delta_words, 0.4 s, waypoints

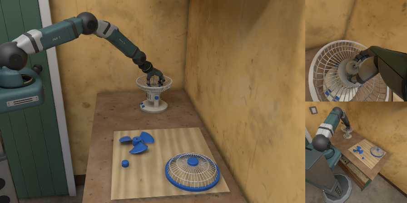R 14 631 1560, -8 97 23, 93 -1 37, 46, tips 14 17 124, 24 78 125, 6 78 125. Base. Camera 777, 0 43 90, 100 -1 0

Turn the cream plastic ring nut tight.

R up 2 near 2 tipaway 19 cw 19 tipleft 5 open 7t500497500i500504500m500504500 B500500500
